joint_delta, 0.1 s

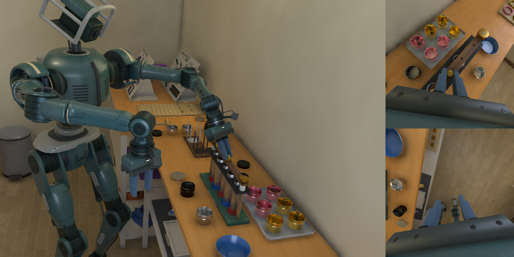R joints 101 26 -103 56 -78 88 -146, 608 -226 226, 1 0 -100, -11 -99 0, 42. L joints 87 37 -89 79 66 -61 41, 660 194 195, 56 -7 -83, -13 -99 0, 14. Torso joints 433. Base. Camera 1197 -866 830, -51 76 -41, 80 59 9

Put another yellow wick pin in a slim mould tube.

L499499501499504500496515 B500500500
